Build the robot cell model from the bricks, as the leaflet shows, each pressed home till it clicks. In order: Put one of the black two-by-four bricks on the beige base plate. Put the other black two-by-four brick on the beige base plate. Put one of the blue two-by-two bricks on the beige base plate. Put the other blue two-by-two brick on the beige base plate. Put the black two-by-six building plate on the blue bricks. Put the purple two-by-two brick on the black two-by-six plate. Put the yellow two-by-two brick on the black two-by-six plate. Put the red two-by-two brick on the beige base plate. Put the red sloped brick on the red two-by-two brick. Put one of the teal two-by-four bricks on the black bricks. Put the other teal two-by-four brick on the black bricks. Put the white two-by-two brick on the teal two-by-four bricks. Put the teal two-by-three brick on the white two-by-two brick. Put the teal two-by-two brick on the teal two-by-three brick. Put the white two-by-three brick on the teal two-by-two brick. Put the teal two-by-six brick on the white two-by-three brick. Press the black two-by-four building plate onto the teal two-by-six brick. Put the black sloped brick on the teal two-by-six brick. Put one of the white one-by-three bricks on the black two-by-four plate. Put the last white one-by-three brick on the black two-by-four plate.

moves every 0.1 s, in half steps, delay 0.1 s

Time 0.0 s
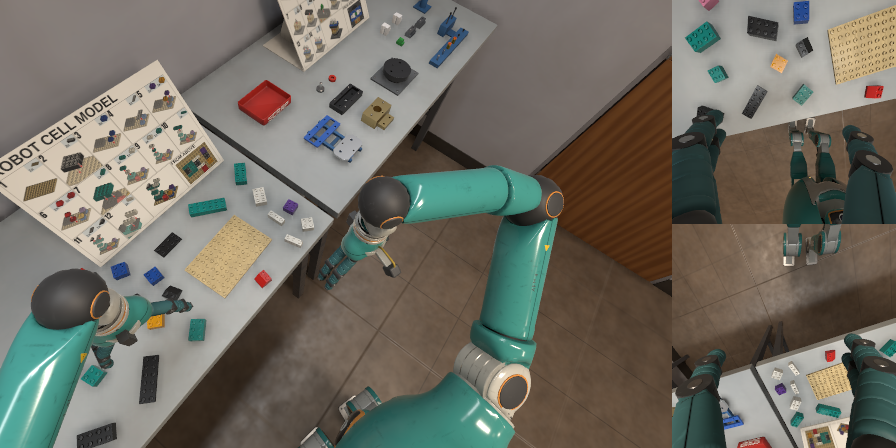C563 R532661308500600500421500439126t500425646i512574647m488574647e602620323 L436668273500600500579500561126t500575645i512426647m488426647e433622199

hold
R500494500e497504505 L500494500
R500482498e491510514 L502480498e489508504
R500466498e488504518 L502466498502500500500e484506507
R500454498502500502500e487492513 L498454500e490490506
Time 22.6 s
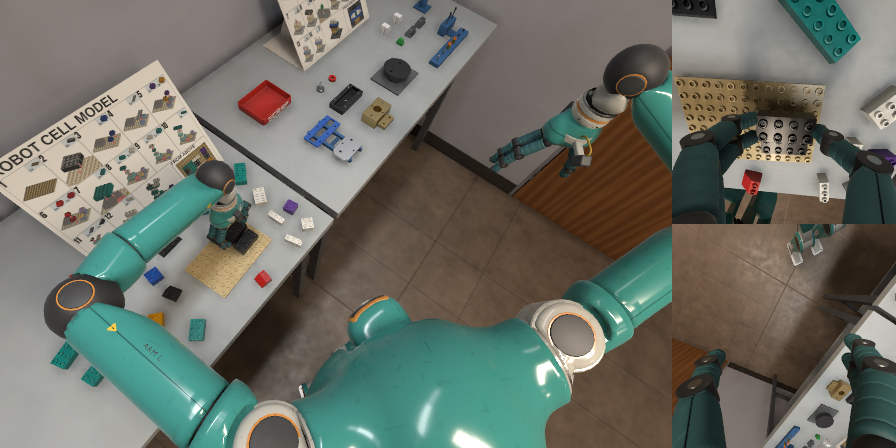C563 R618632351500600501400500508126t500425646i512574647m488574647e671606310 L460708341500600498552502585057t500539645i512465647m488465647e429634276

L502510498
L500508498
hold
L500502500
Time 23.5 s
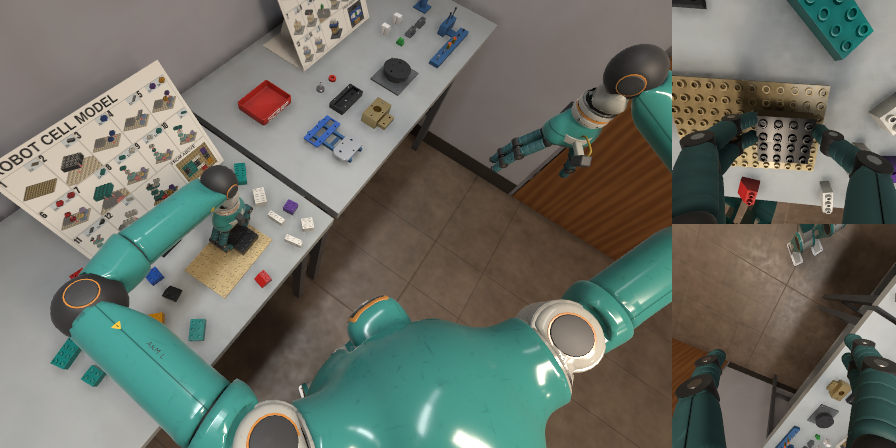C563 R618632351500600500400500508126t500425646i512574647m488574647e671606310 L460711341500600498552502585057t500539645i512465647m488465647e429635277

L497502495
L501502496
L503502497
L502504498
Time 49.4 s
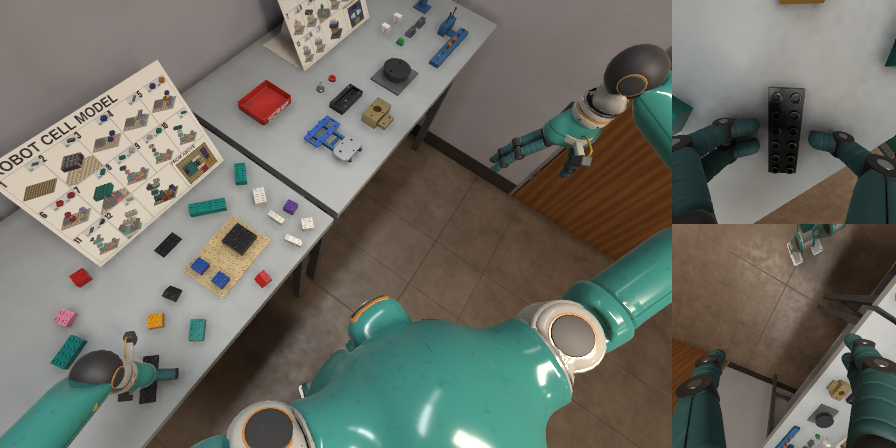C563 R618632351500600500400500508126t500425646i512574647m488574647e671606310 L425718254500600500599500513047t500533629i512469630m488468630e425608201

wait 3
Lt500497500i500504500m500504500
Lt500496500i500505500m500505500
Lt500493500
Li500505500m500505500
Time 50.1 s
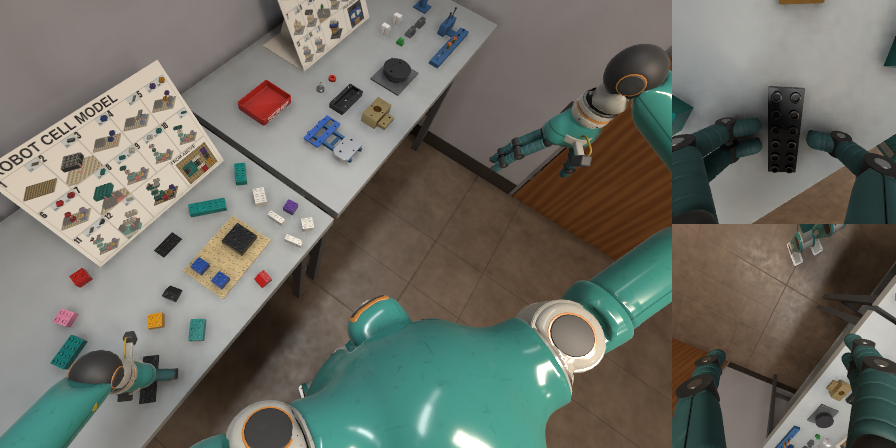C563 R618632351500600501400500508126t500425646i512574647m488574647e671606310 L425718254500600500599500513040t500529629i512472630m488472630e425608201

Li500505500m500505500
Lt500498500i500505500m500505500
Lt500498500i500505500m500505500
Lt500498500i500505500m500505500
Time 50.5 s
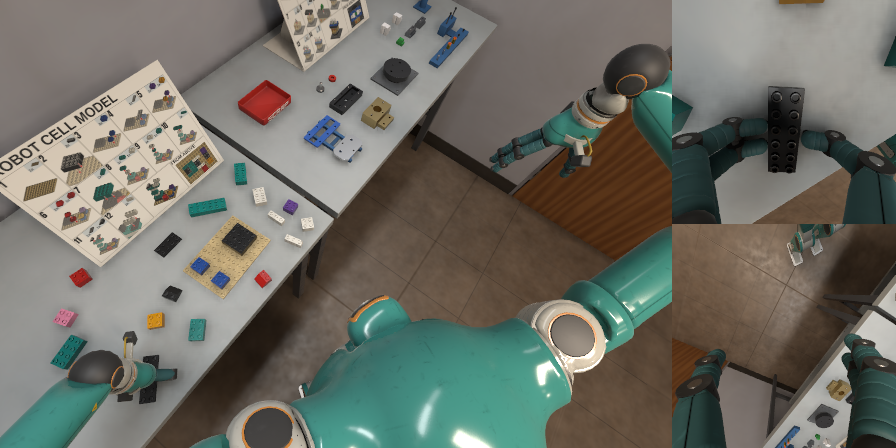C563 R618632351500600501400500508126t500425646i512574647m488574647e671606310 L425718254500600500599500513030t500525629i512477630m488477630e425608201

Lt500497500i500505500m500505500
Lt500501500i500500501m500500501
Lt500494497i500505498m500505498
Lt500486493i500511494m500511494
Lt500481489i500516491m500516491
Lt500483491i500514493m500514493
Lt500480489i500516492m500516492
hold
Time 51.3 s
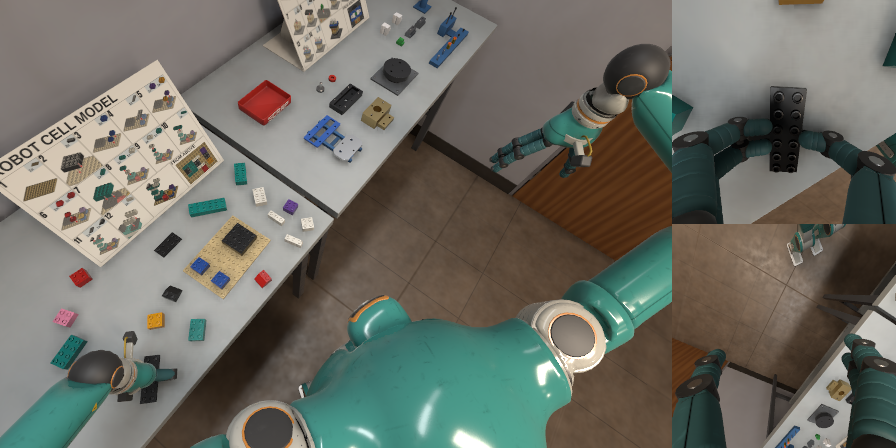C563 R618632351500600501400500508126t500425646i512574647m488574647e671606310 L425718254500600500599500513025t500523629i512481630m488481630e425608201

hold
L500482500
L501460504500498500500
L514448530500488500500
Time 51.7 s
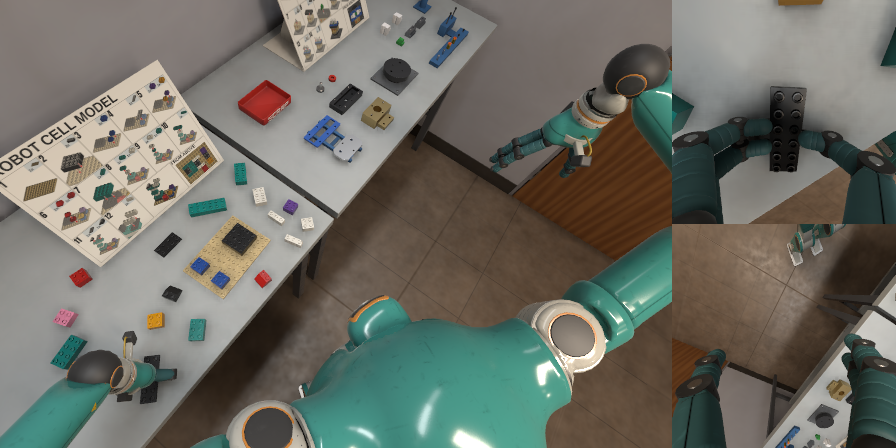C563 R618632351500600500400500508126t500425646i512574647m488574647e671606310 L425715254500600500599500513025t500523630i512481630m488481630e427606199

L528450558500474500500
L540468585500462500500
L548488603500456500500
L551498610500452500500
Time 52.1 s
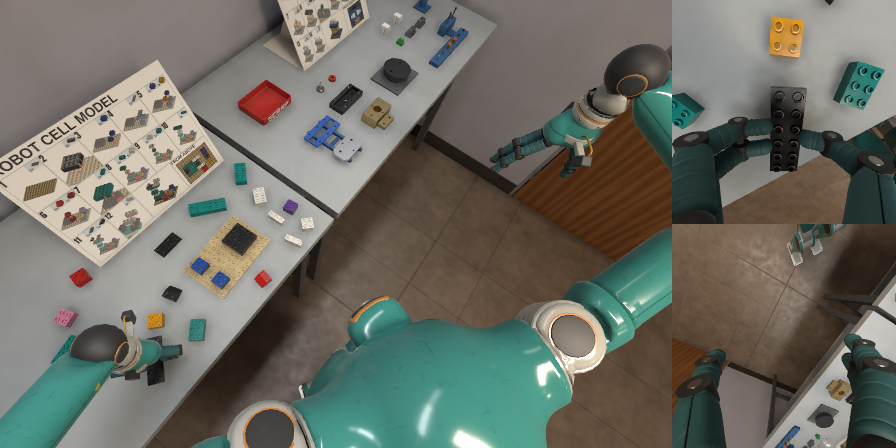C563 R618632351500600501400500508126t500425646i512574647m488574647e671606310 L432707269500600500594500535025t500523630i512481630m488481630e421611208

L551498610500450500500
L553496609500450500500
L551496608502452500500e490540617
L547498599502456500500
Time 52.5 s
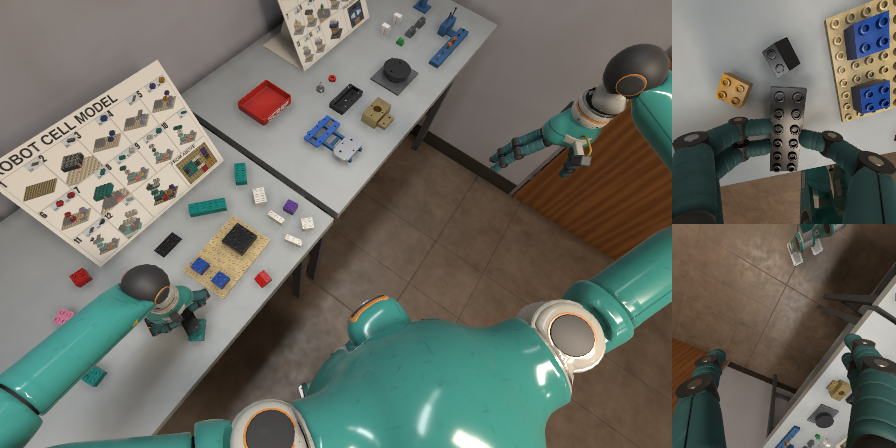C563 R618632351500600501400500508126t500425646i512574647m488574647e671606310 L443706293500600500575500567025t500523630i512481630m488481630e416622233

L540498585500462500500
L531498562500472500500
L520500539502482500500
L508500518502490500500
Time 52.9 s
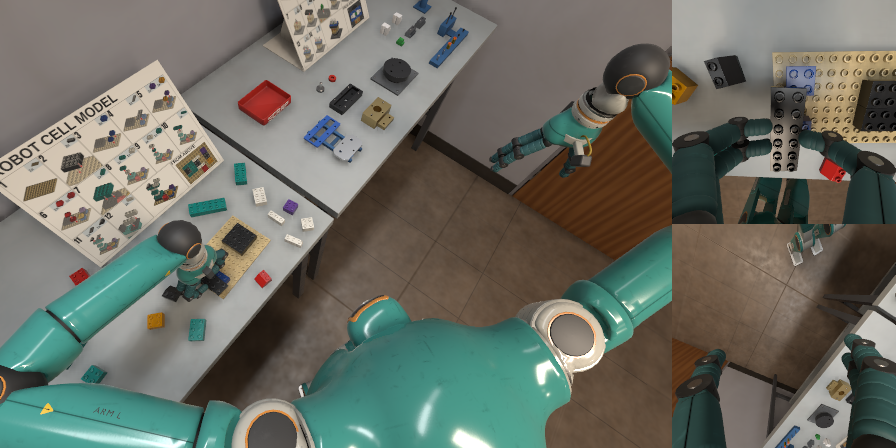C563 R618632351500600501400500508126t500425646i512574647m488574647e671606310 L450706310500600500555500583025t500523630i512481630m488481630e417627248

Lt500480487i500516493m500516493
hold
hold
hold
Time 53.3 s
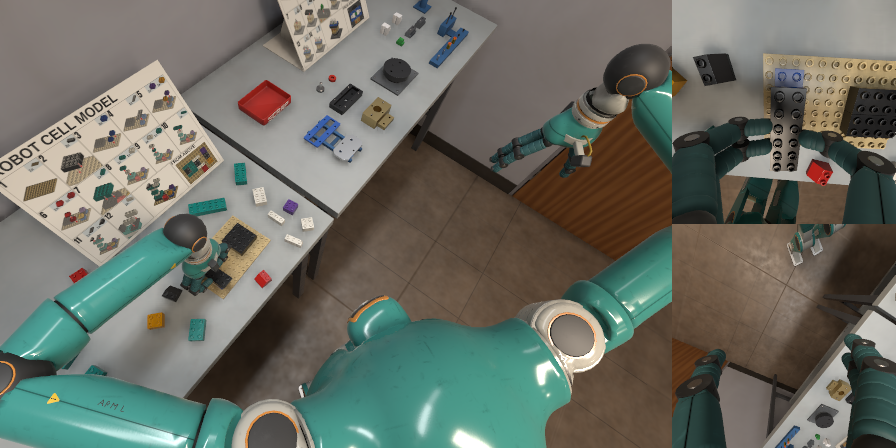C563 R618632351500600501400500508126t500425646i512574647m488574647e671606310 L451706312499600501553500585025t500523630i512481631m488481631e417627249

hold
hold
L490510506502500498500
L482518514505500495500
L485520513
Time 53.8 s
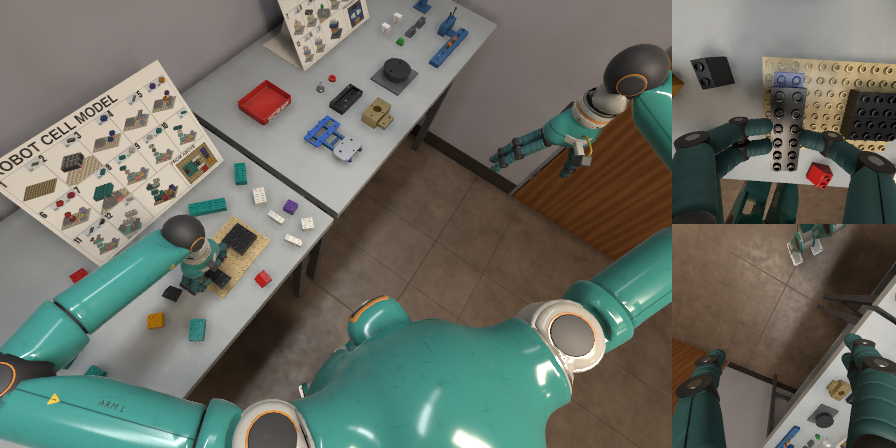C563 R618632351500600501400500508126t500425646i512574647m488574647e671606310 L449708313501600502553497585025t500523630i512481631m488481631e417628248

L490518506502500498500
L498514502
L500508502
L500504502
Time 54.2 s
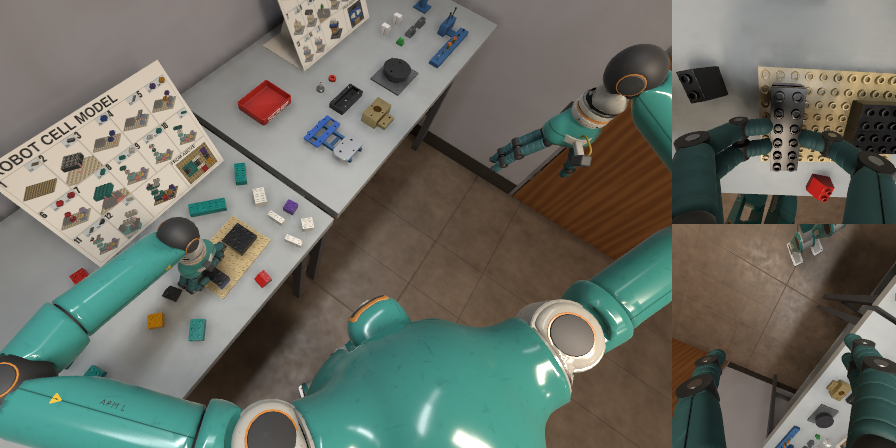C563 R618632351500600501400500508126t500425646i512574647m488574647e671606310 L448711314502600503553496585025t500523630i512481631m488481631e417629248

L500504500
L502504498
L504504501
L502504502
L498504502
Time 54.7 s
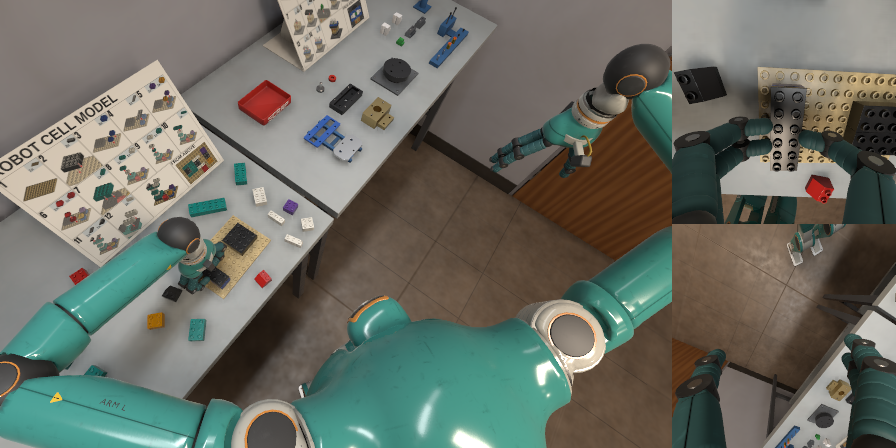C563 R618632351500600501400500508126t500425646i512574647m488574647e671606310 L448711314502600503553496585025t500523630i512481631m488481631e417629249

L496504499
L497504497
L499504496
L503504495
L503508497
L500510500
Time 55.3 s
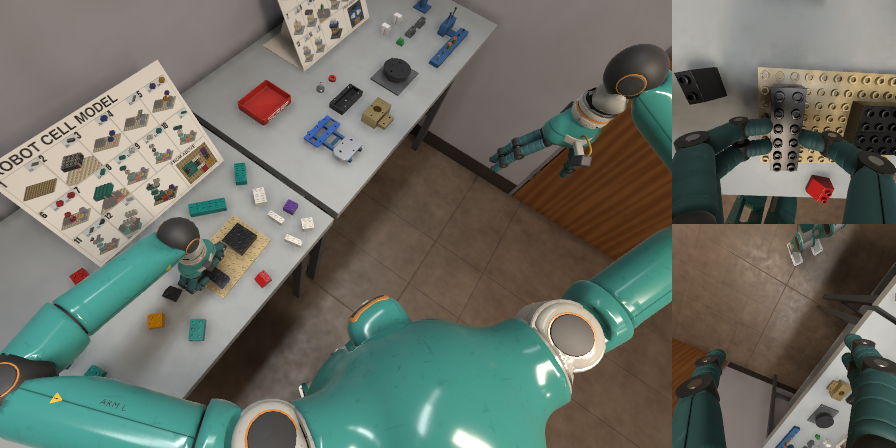C563 R618632351500600501400500508126t500425646i512574647m488574647e671606310 L448711314502600504553496585025t500523630i512481631m488481631e417629248

L498516500
L498524498
L499530496
L499530496
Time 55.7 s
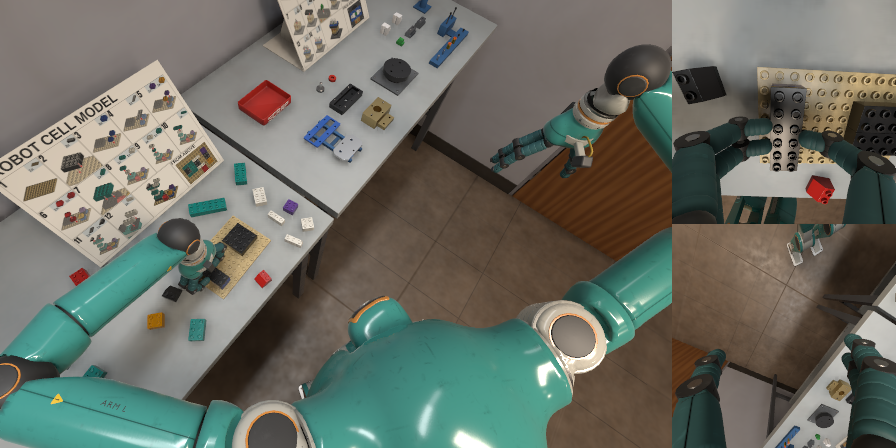C563 R619632351500600501400500508126t500425646i512574647m488574647e671606310 L448712314502600504553496585025t500523629i512481630m488481630e417630248

L499530496
L499528496
hold
hold
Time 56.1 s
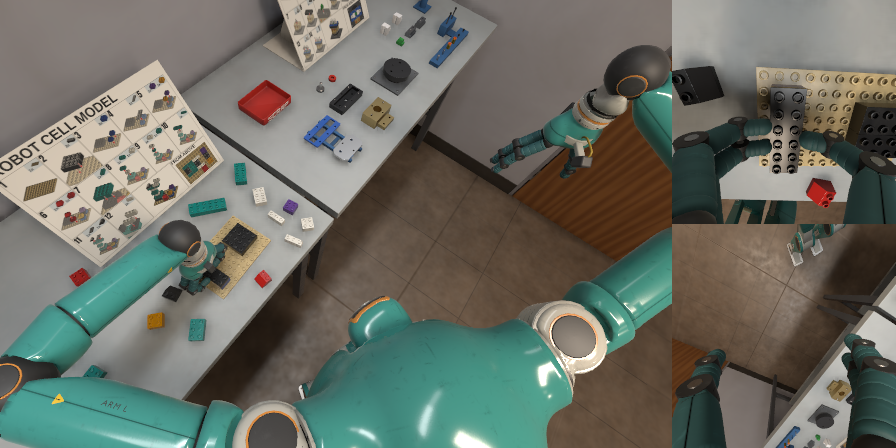C563 R619633351500600500400500508126t500425646i512574647m488574647e671606310 L448713314502600505553495585025t500523628i512481630m488481630e417630248

L498512498498500500500t500485493i500513495m500513495
L500498500t500495498i500505499m500505499
L500496500500500500500t500501500i500499500m500499500
L500496500t500502499i500498500m500498500
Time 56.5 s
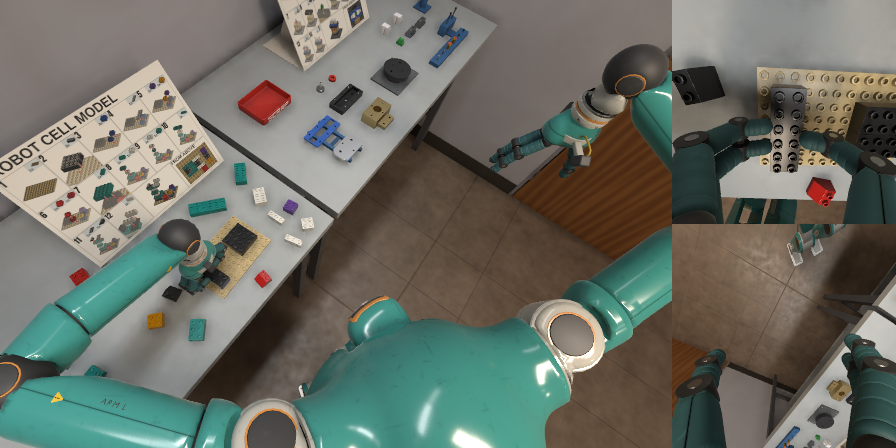C563 R618632351500600500400500508126t500425646i512574647m488574647e671606311 L448712314502600504553496585025t500524629i512481630m488481630e416630248

L500484500t500504499i500496500m500496500
L500470500t500505499i500495500m500495500
L500452500t500510503i500488502m500488502
L500442500t500507503i500489502m500489502
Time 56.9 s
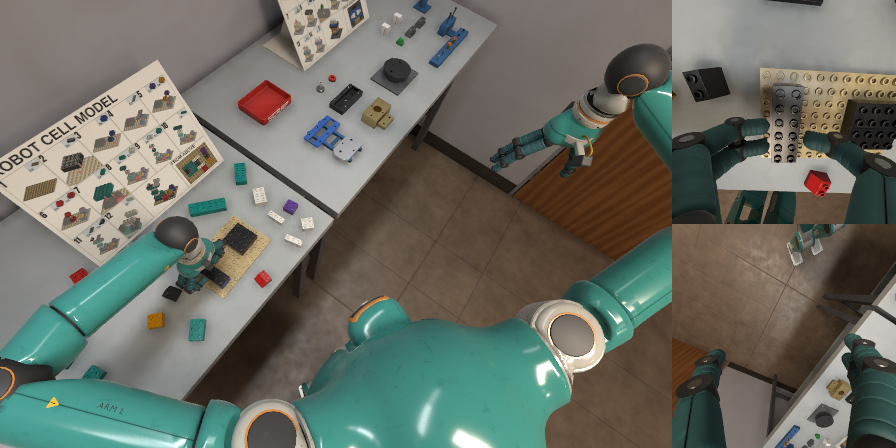C563 R618632351500600501400500508126t500425646i512574647m488574647e671606310 L448705314502600505553495585037t500530628i512475630m488475630e416627246

L500450498
L500462500
L500482500
L500496500
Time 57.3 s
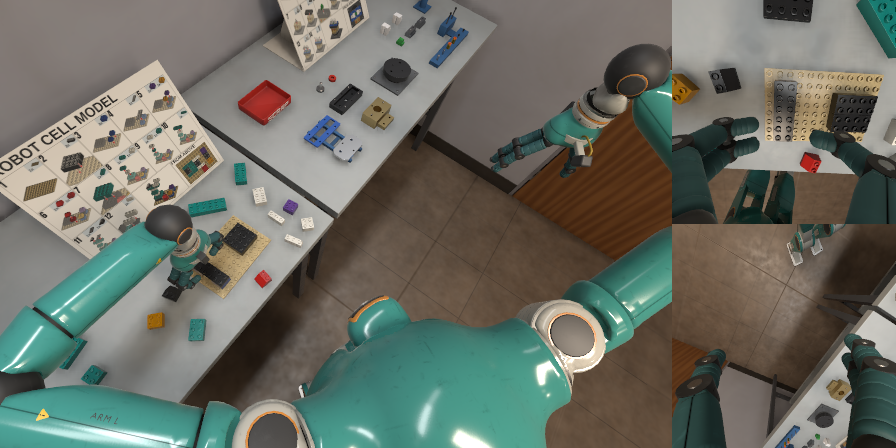C563 R618632351500600501400500508126t500425646i512574647m488574647e671606310 L448697314502600505553495585050t500534631i512467632m488467632e417624245

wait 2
Lt500502502i500498502m500498502
Lt500510509i500489509m500489509
Lt500521514i500474514m500474514
Lt500534512i500467512m500467512
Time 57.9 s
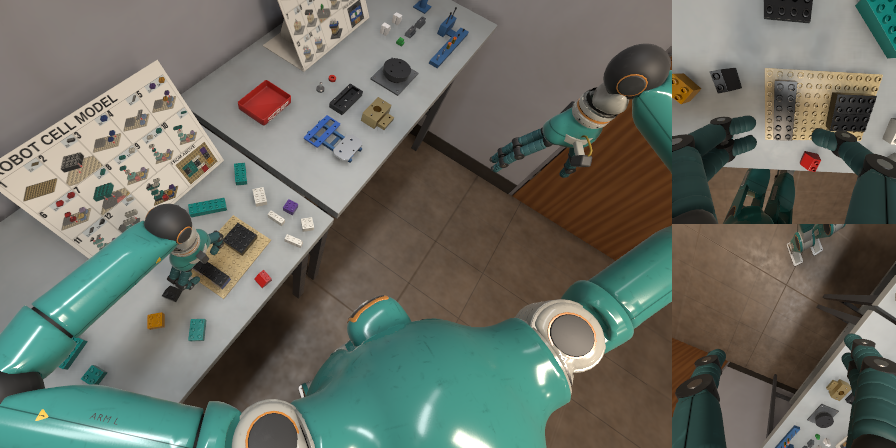C563 R618632351500600501400500508126t500425646i512574647m488574647e671606310 L448697314502600505553495585071t500544640i512456641m488456641e417624245

Lt500526507i500472506m500472506
Lt500518501i500484501m500484501
Lt500509499i500493500m500493500
hold
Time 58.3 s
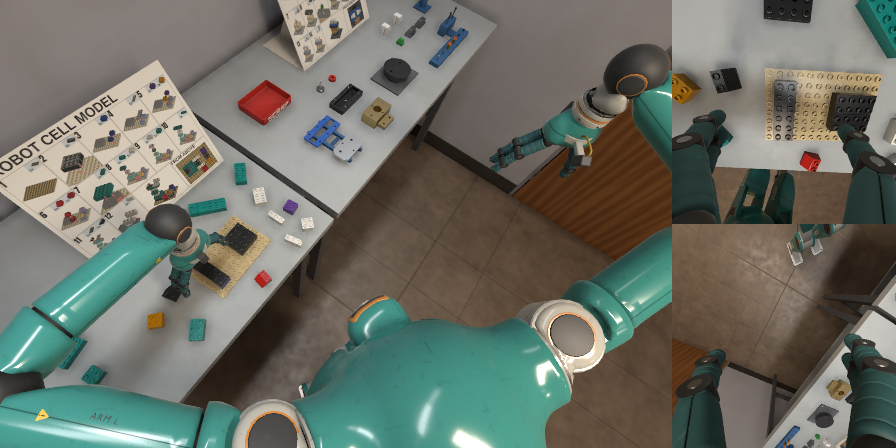C563 R618632351500600501400500508126t500425646i512574647m488574647e671606310 L448697314502600505553495585126t500572646i512427647m488427647e417624245

Li500499500m500499500
hold
L505502505500506500500t500489500i500509500m500509500
L515502516500514502500t500487500i500512500m500512500
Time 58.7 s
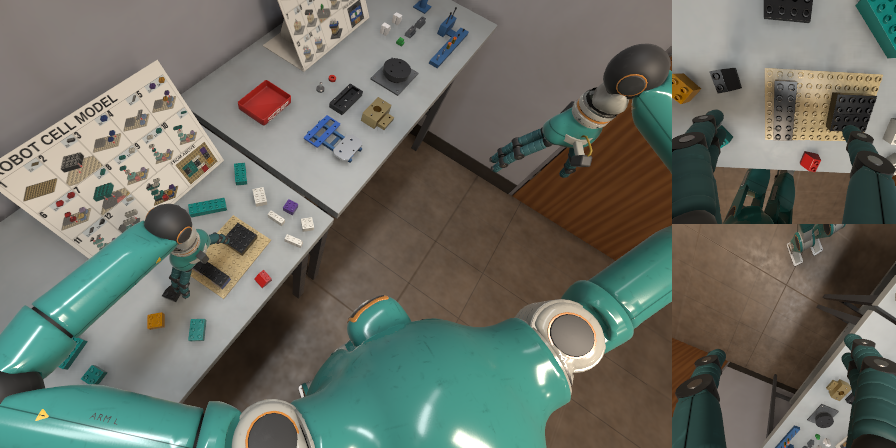C563 R618632351500600501400500508126t500425646i512574647m488574647e671606310 L448697314502600504555495584126t500573646i512428647m488428647e417624246

L528504531500524502500t500488500i500511500m500511500e509504541
L543506545500536502500t500492499i500510499m500511499
L553510553500544502500t500494500i500511500m500511500
L558512560500550502500t500495500i500511500m500511500
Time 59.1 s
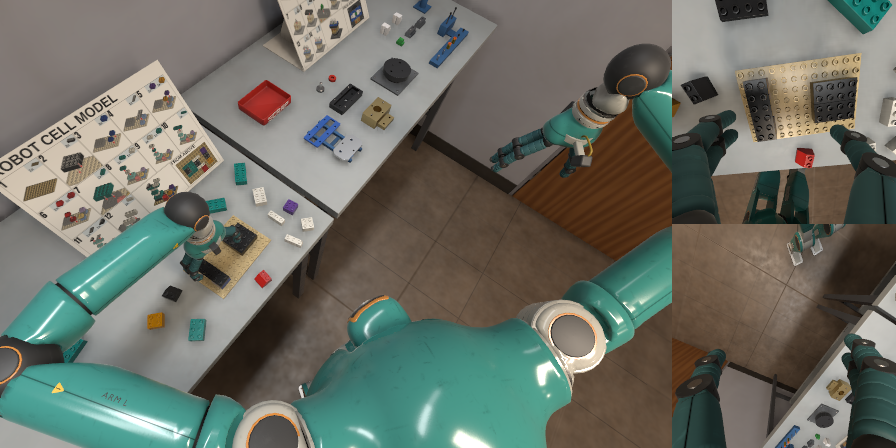C563 R618632351500600501400500508126t500425646i512574647m488574647e671606310 L457698323502600503574497567098t500559645i512443647m488444647e420627258

L561510565500554502500t500494500i500512500m500512500
L563508564500554502500t500493500i500512500m500512500
L564510562499552504500t500492500i500512500m500512500
L561510563500552502500t500492500i500505500m500505500
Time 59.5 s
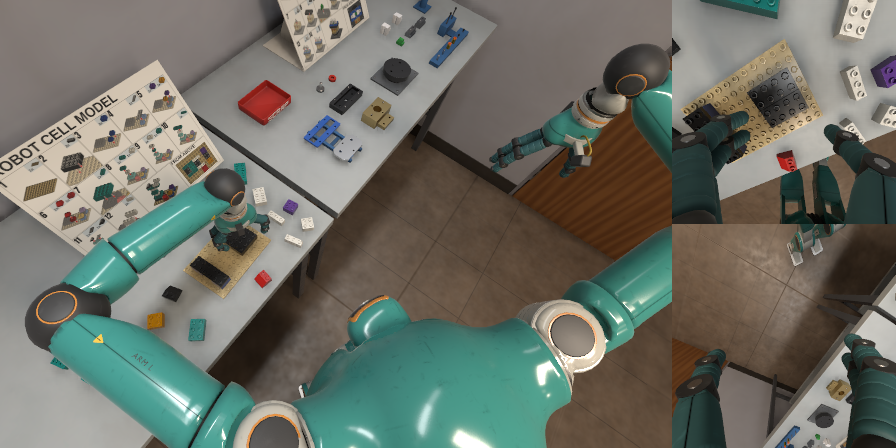C563 R618632351500600501400500508126t500425646i512574647m488574647e671606310 L471701337501600502595499532077t500551646i512457647m488457647e429631276

L561510563500552502500t500492500i500505500m500505500
L561510563500554502500t500491500
L561510563500554502500t500502500i500501500m500501500
L561510563500554500500t500493499i500509499m500509499
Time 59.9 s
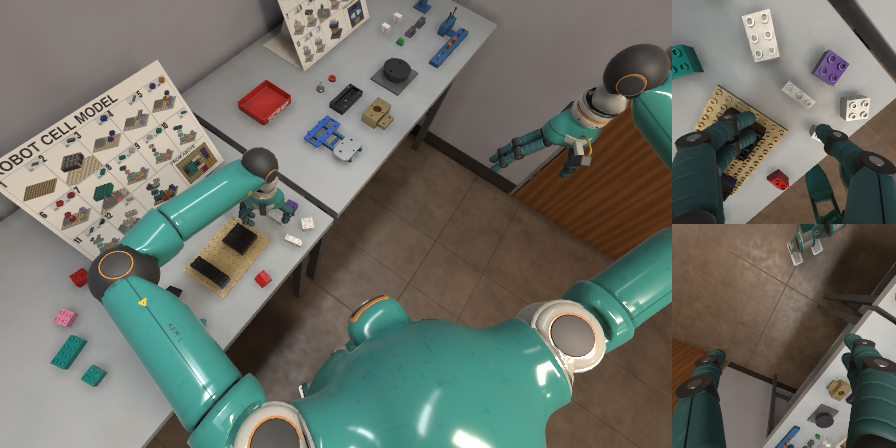C563 R618632351500600501400500508126t500425646i512574647m488574647e671606310 L484703352500600500600500492065t500543646i512461647m488461647e442635291

L558510558500550500500t500497500i500501500m500501500
L550508550502542500500
L540506540502532500500t500498500
L526504529500524500500
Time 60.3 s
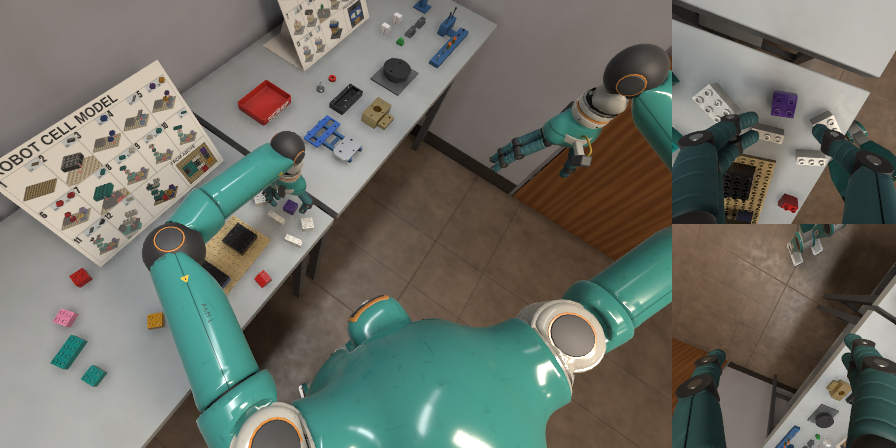C563 R618632351500600501400500508126t500425646i512574647m488574647e671606310 L495705363500600500592500460060t500540646i512463647m488463647e455637301

L515502516500514500500
hold
hold
hold
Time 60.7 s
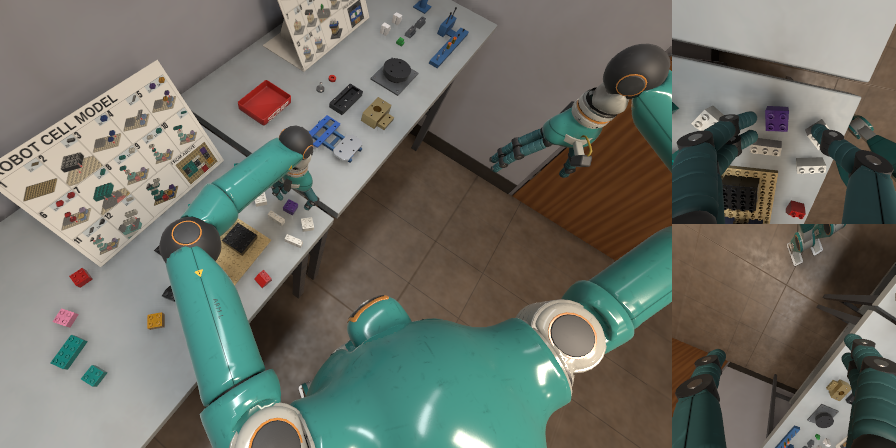C563 R618632351500600501400500508126t500425646i512574647m488574647e671606310 L497705365500600500589500455059t500539645i512463647m488463647e458638303

hold
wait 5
L492508500t500495500i500505500m500505500
L485518501
L485530501t500495500i500505500m500505500
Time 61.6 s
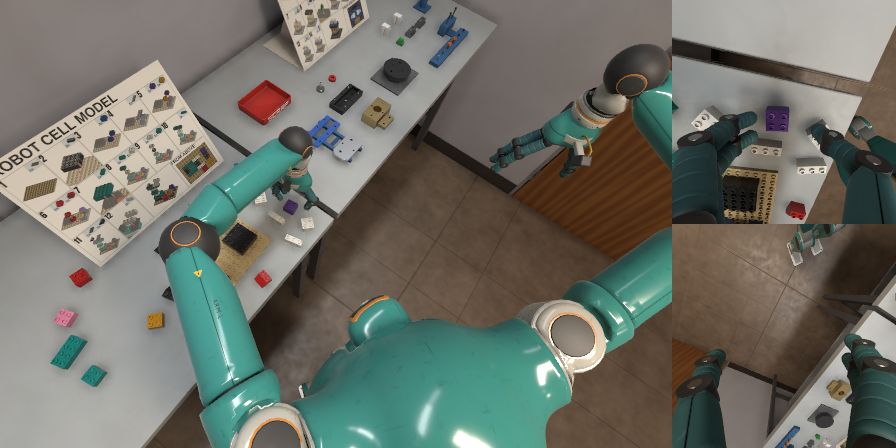C563 R618632351500600501400500508126t500425646i512574647m488574647e671606310 L496706365500600500589500455055t500537645i512464647m488465647e458639302

L491536502t500495500i500505500m500505500
L498532502502500502500t500495500i500505500m500505500
L500522500t500495500i500505500m500505500
L500510498500500500500t500495500i500505500m500505500
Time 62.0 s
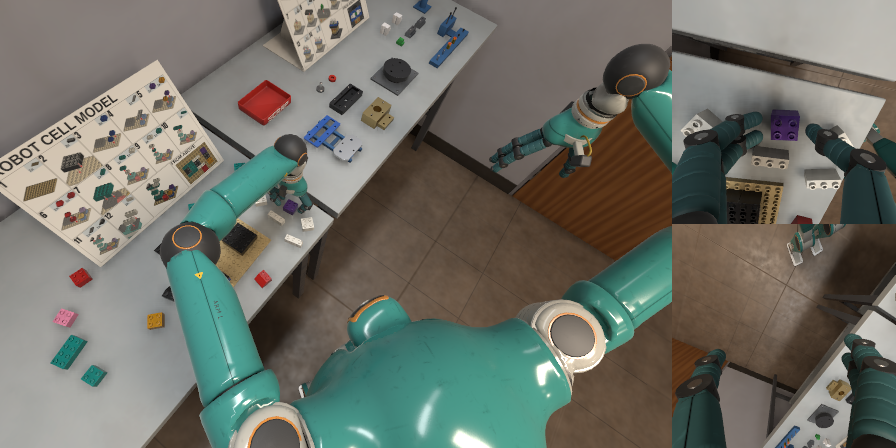C563 R618632351500600501400500508126t500425646i512574647m488574647e671606310 L494713365499600500589501455044t500531645i512470647m488470647e458642302

L500504500t500495500i500505500m500505500
Lt500495500i500505500m500505500
Lt500495500i500505500m500505500
Lt500495500i500505500m500505500
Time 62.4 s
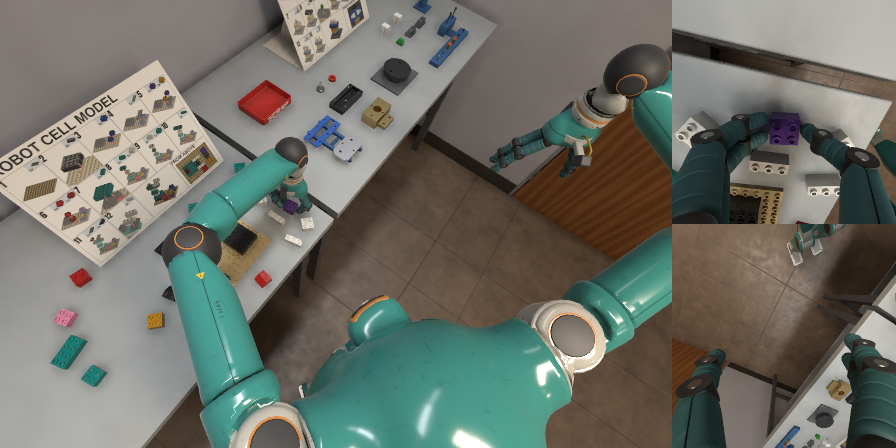C563 R618632351500600501400500508126t500425646i512574647m488574647e671606310 L494714365500600500589500455032t500525645i512476647m488476647e458642302

Lt500495500i500505500m500505500
Lt500495499i500505499m500505499
Lt500482493i500514495m500514495
Lt500471485i500523490m500523490
Lt500467483i500526489m500526489
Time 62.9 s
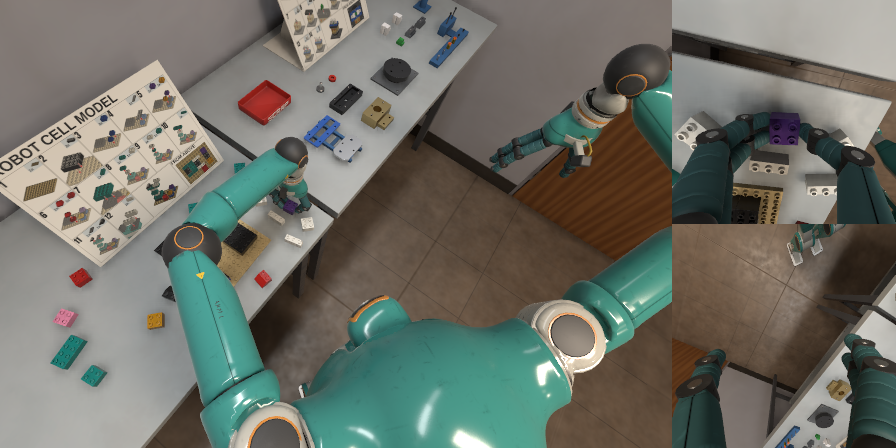C563 R618632351500600501400500508126t500425646i512574647m488574647e671606310 L494714365500600500589500455026t500522645i512479647m488479647e458642302

L500496500i500526489m500526489
L500480500
L497462495500496500500
L487450476500482500500
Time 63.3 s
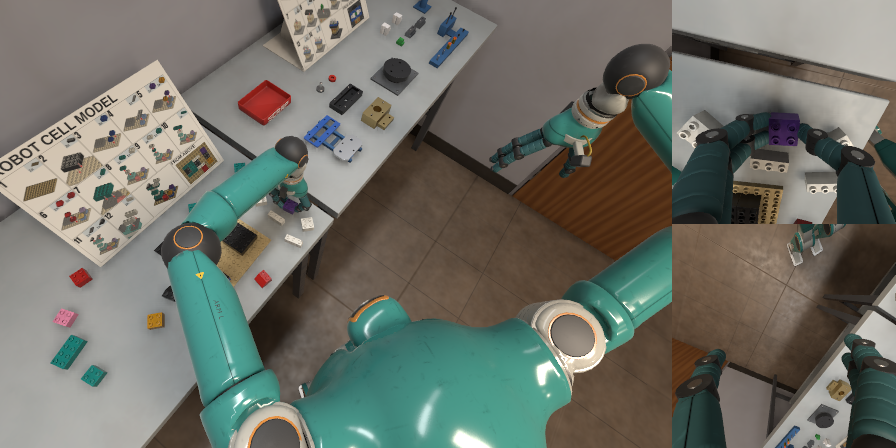C563 R618632351500600501400500508126t500425646i512574647m488574647e671606310 L494711365500600500589500455025t500521645i512479646m488479646e457640302

L473448457500468500500e447460471
L458466439500456500500
L451488427500446500500
L450496423498442500500
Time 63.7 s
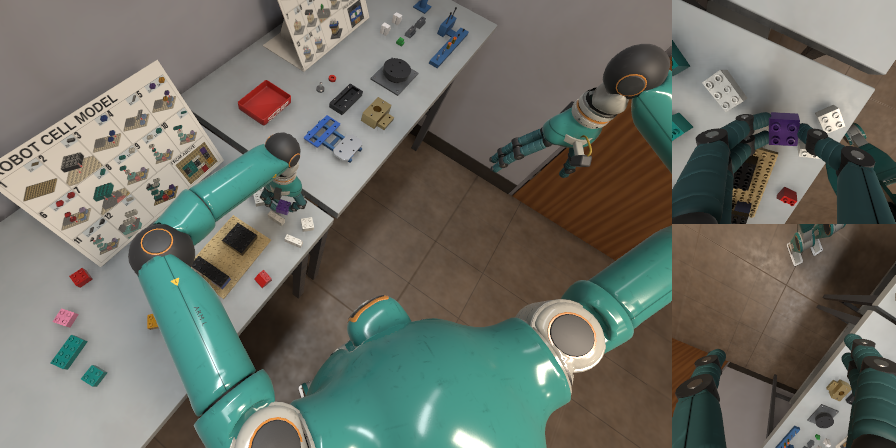C563 R618632351500600500400500508126t500425646i512574647m488574647e671606310 L487702355499600501598501481025t500521645i512479646m488479646e443634293

L452496423498442500500
L452498423500444500500
L450498423500442498500
L451496425498442498500
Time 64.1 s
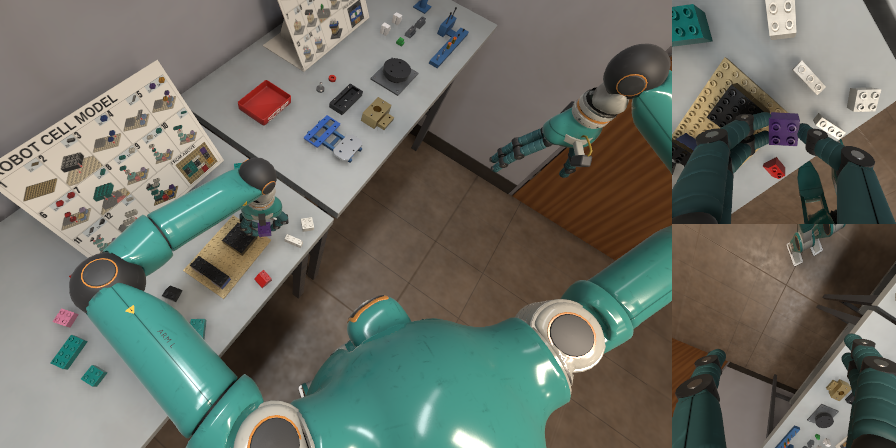C563 R618632351500600500400500508126t500425646i512574647m488574647e671606310 L477701337499600501597501525025t500521645i512479646m488479646e429631278

L451498425498442500500
L451498425498444500500
L451498425498444500500
L456496431500448500500
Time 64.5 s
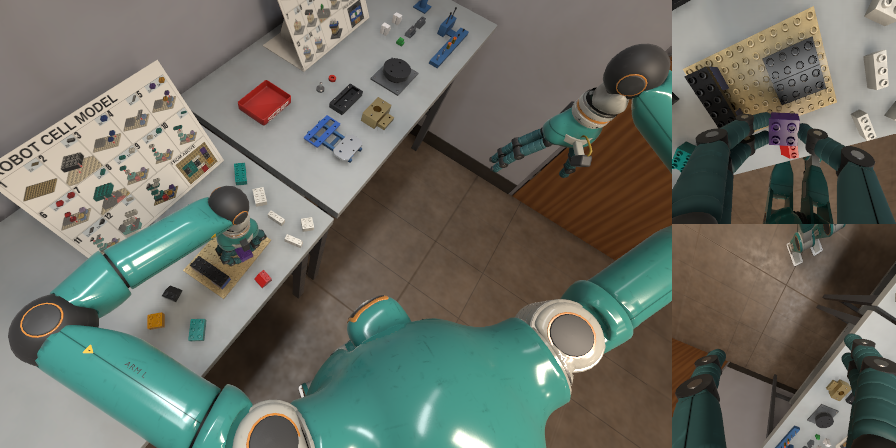C563 R618632351500600500400500508126t500425646i512574647m488574647e671606310 L466701320500600501577500564025t500521645i512479646m488479646e420628261

L460498440500456500500
L473498457498468500500
L483498474498480500500
L492500488500490500500
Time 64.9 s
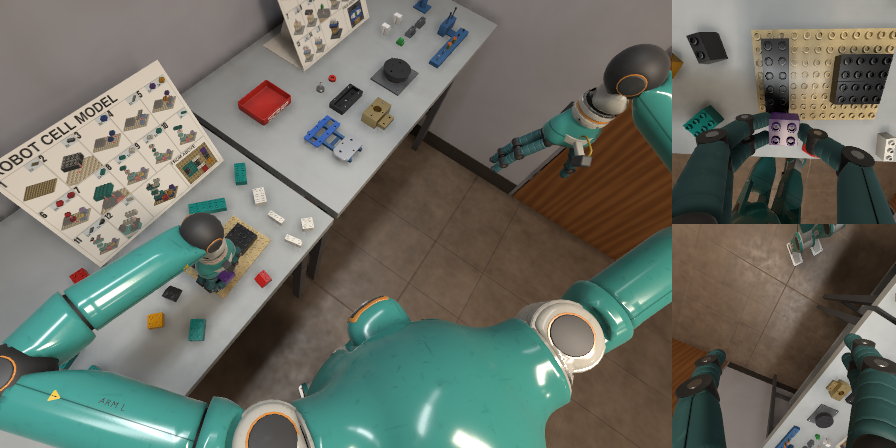C563 R618632351500600501400500508126t500425646i512574647m488574647e671606310 L459700309500600500555500584025t500521645i512479646m488479646e417625249

hold
hold
hold
hold
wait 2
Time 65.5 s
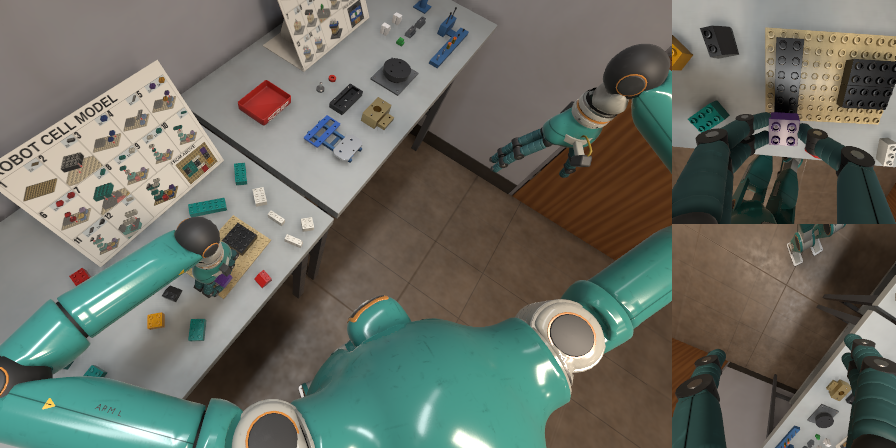C563 R618632351500600501400500508126t500425646i512574647m488574647e671606310 L458700308500600501553500585025t500521645i512479646m488479646e417625248

L490508510496502501500
L481514518494502501500
L482520514496502501500e505504515
L490520508498502502500
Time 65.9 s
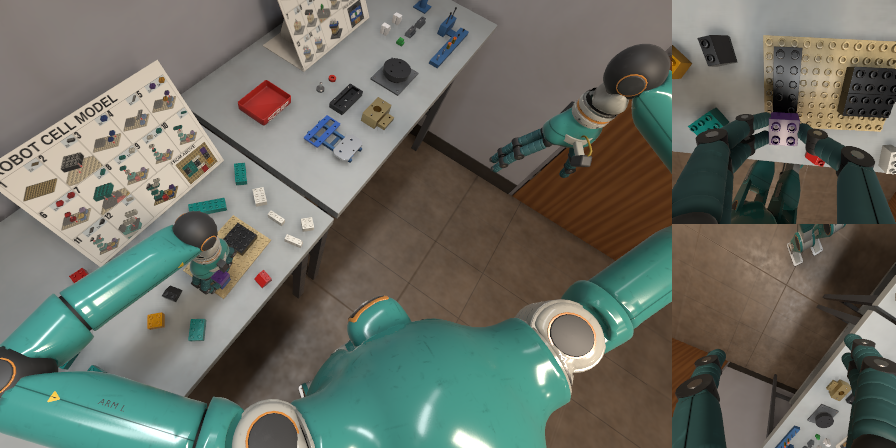C563 R618632351500600501400500508126t500425646i512574647m488574647e671606310 L455703310499600497554503584025t500521645i512479646m488479646e418626251

L497512503
L500510500
hold
L500502500
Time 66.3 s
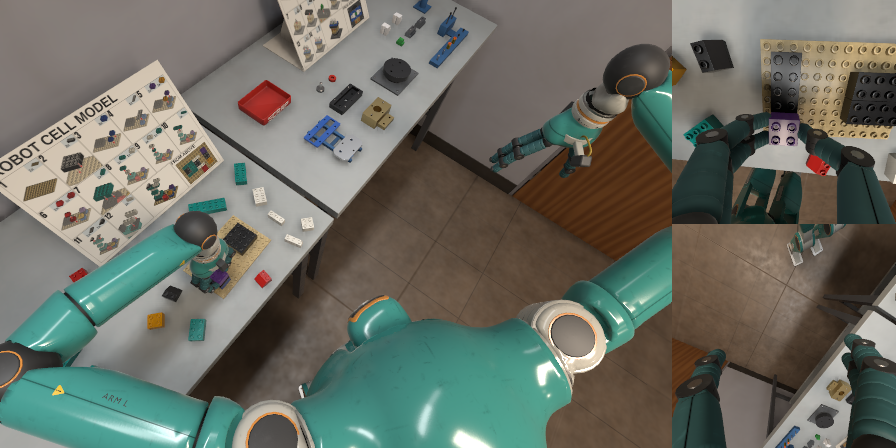C563 R618632351500600501400500508126t500425646i512574647m488574647e671606310 L455705311499600497554503584025t500521645i512479646m488479646e418627252

hold
L502502500
L500502502
L498500502
L496500499
L497502497
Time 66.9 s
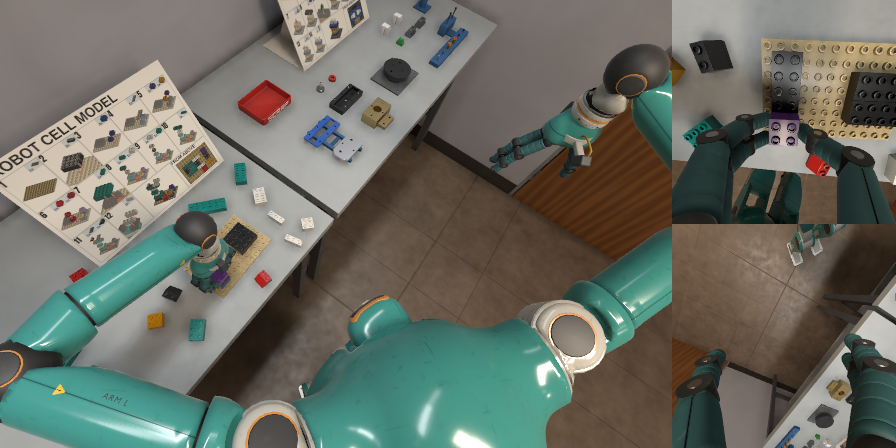C563 R618632351500600501400500508126t500425646i512574647m488574647e671606310 L455705311499600497554503584025t500521645i512479646m488479646e418627252

L501502496
L505502497
L502504498
L500508502
